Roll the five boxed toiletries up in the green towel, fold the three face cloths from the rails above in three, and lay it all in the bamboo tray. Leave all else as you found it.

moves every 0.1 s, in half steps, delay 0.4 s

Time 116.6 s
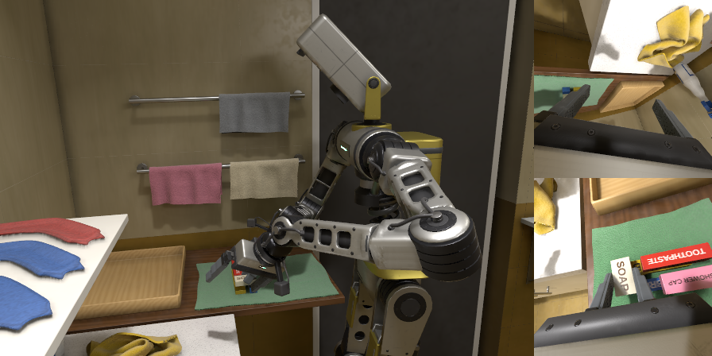C513 R479633500437577485481503598033e534607576 L476607446439570537422454458110e562556378

R500506500
R500506500
R500506500
hold
hold
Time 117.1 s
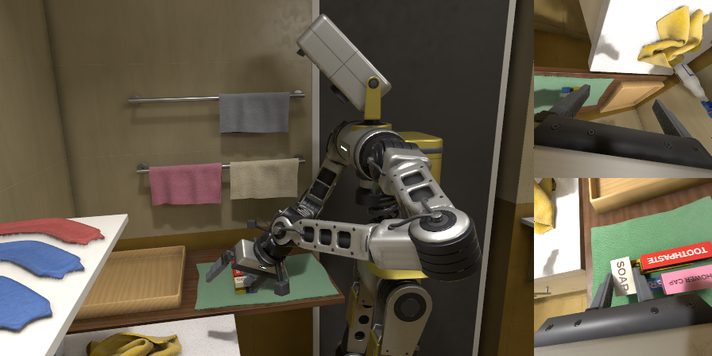C513 R479634500437577485481503598033e535607576 L476607446439570537422454458110e562556378

hold
R500500500500500500510
R500500500500500500507
hold
hold
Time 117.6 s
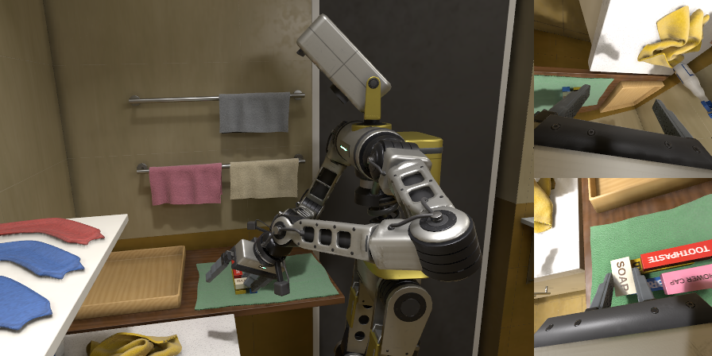C513 R479635500437576485481503598033e535607576 L476607446439570537422454458110e562556378

hold
hold
R502490500
R504480499 L499502502500500500495
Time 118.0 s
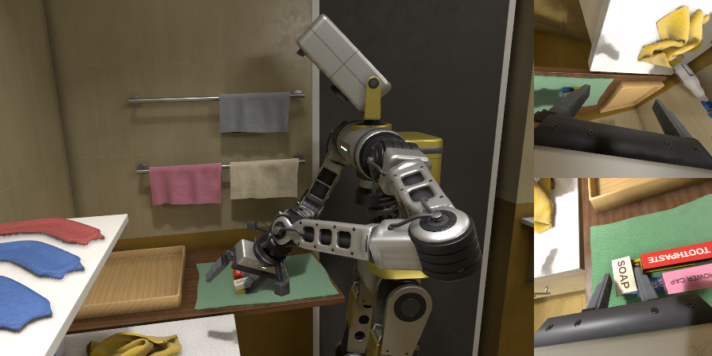C513 R479635500437576485481503598040e535607576 L476607446439570537422454458110e562556378

R502472500 L497504503
R500472502500504500500 L493506504500500500494
R499482502495512495500 L491510506497500495500
R493494504491520488500 L492512508491502490494
R485502508490524484500 L490514509491504486500
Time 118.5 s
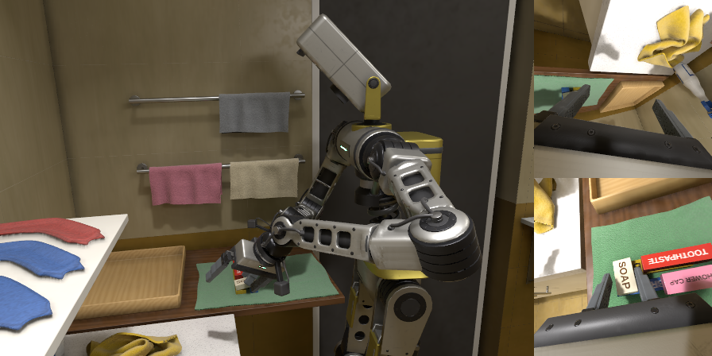C513 R480633500437576485481503598040e535607576 L476607446439570537422454458106e562557378

R476504512490526484497 L488516511491504486495
R468504514488526484500 L487518513491504486500
R461502517488526484500 L487520515488504484495
R457500520488528484500 L485520516488502484500
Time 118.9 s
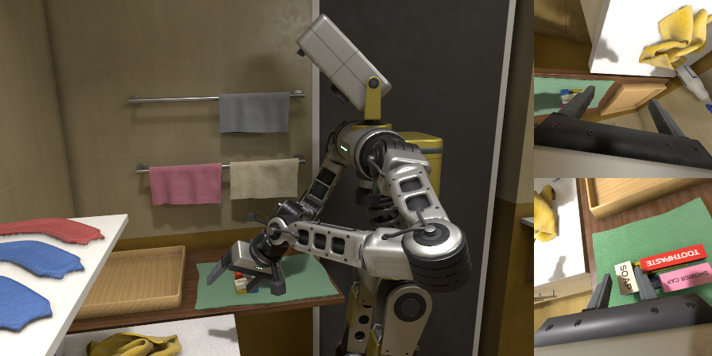C513 R479629501439579488489507599040e534607573 L474609447442573535420456460094e559563379

R454500521488528484500 L481520517489502486494
R454502521488526484500 L481522517491504486500
R454502523488526484500 L482522519490504484495
R458502524490526484500e485492481 L482520521488502484500
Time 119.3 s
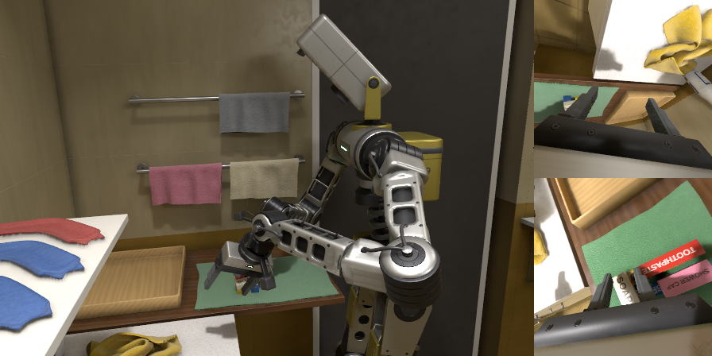C513 R473630504447585492510516598037e532607570 L471613450452582531414462466084e551572384

R462502523491526486500 L483518523489502486494
R469502524491528486500 L485520524491504488500
R472500523491528486500 L486520526491504488495
R477502524493530487500 L483518531491502488500
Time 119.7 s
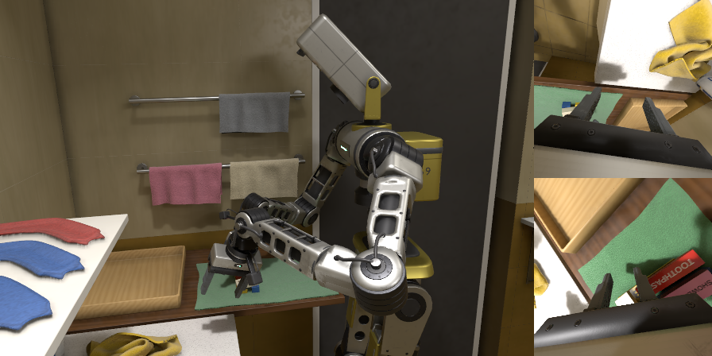C513 R463630509456590494532522592037e528605566 L468618454462589525409470470073e541578391

R477502526495530489500 L480516538491502488495
R478502530495530489500 L477518544491502490500
R479504532495530489497 L476518549493502489495
R479506532495532489500 L477518553493502489500
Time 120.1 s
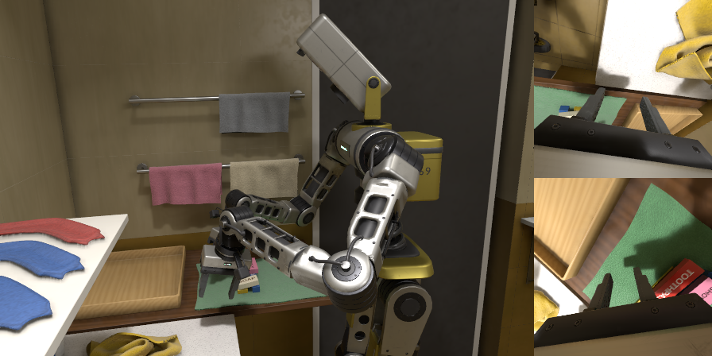C513 R455631514467594495554524580037e524602562 L464622460473594518406478475062e529582402

R478506530495532489500 L476516555491502490495
R480508529496530491500 L478516556491502490500
R483508531496530491500 L478516556493502489495
R484510528495530489500 L481518552493504489500
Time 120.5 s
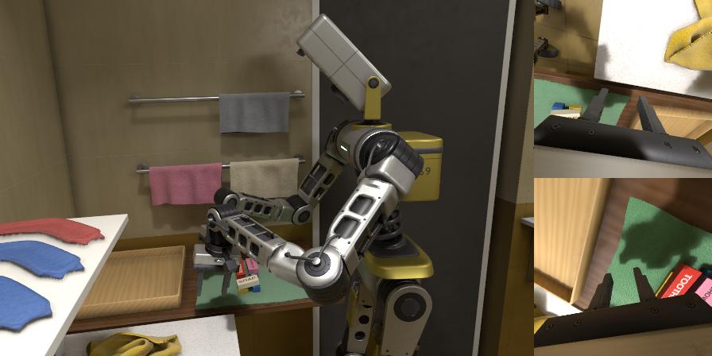C513 R451631520473596498571521567034e522601561 L460626468480597514404484477052e521584411

R486510526495530489500 L482520547492504492495
R489510523495530489500 L485520541492502492500
R492510520495530489500 L489520533493502489497
R495512515495528489500 L493522524494502491500
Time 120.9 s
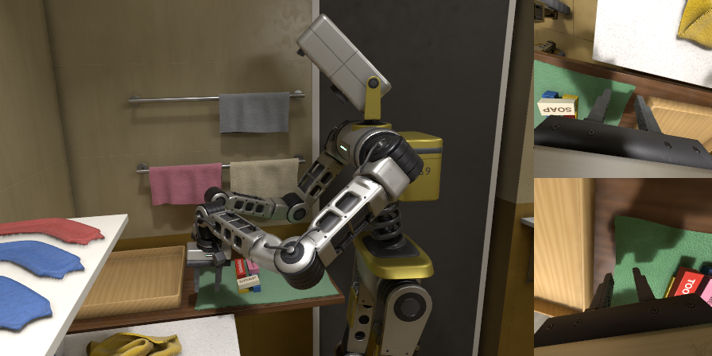C513 R446633527482598500587516546034e518598559 L454630481490599508402491480042e510583429

R499514513497522488500 L496524517494502493500
R500516508500514490500 L498524511
R501518506502504489500 L498522509
R501518504502500491500 L499518504500500500500
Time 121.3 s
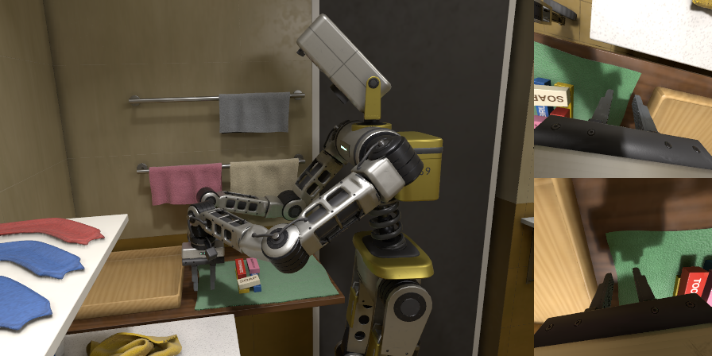C513 R444635531489599499596511527034e516596558 L452634489496600503402497482034e506582438

R500512502501500496500 L500514502
hold
hold
R500500500
